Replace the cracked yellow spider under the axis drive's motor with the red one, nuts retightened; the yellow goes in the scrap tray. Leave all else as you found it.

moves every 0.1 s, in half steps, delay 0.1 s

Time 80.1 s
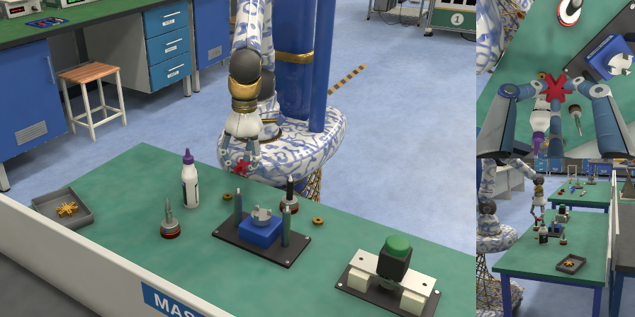C530 R502640489498600498460498408026t500479646i518511646m482510645e510537558

R535492395501518497500
R529498401499516498500
R522504416499514498500
R511512441
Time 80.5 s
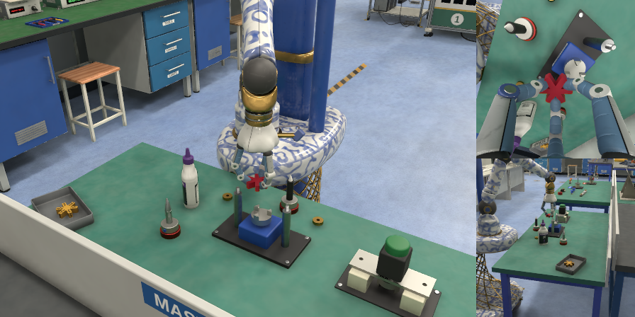C530 R509638469499600500449499414026t500479646i518511646m482511645e510543541

R505522466499504498500
R502528487497502499500t500513495i484490492m516492493
R501534497t500510496i487492494m513493494
R500528500
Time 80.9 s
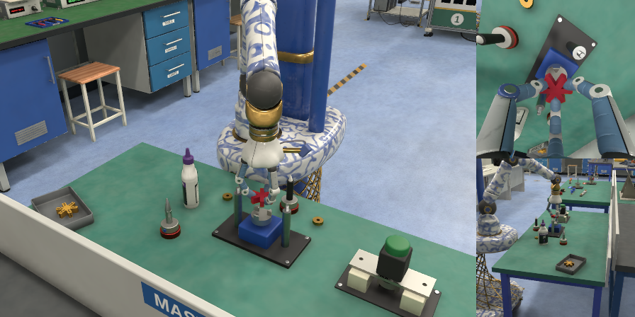C530 R510643462500600500446500416026t500479646i518511646m482511646e510546535

R498516501
hold
hold
R501498502
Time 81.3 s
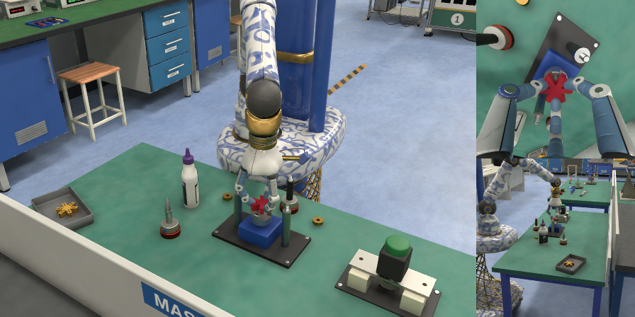C530 R510646462500600499446499416027t500479646i518511646m481511646e510546535

R501502502
R500510500502502499500
R499516498
R500516500e507504491
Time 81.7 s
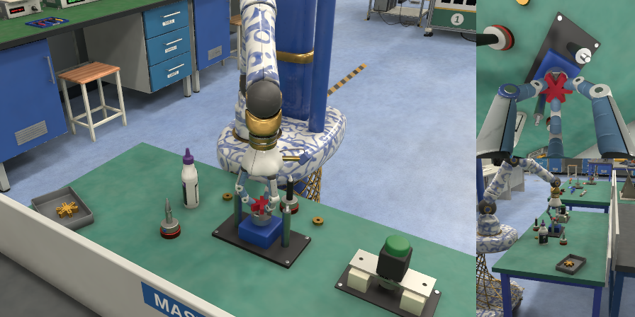C530 R510648462500600500446500416027t500479646i518511646m481511646e509547534

R501514502
R500516500
R500514500
hold
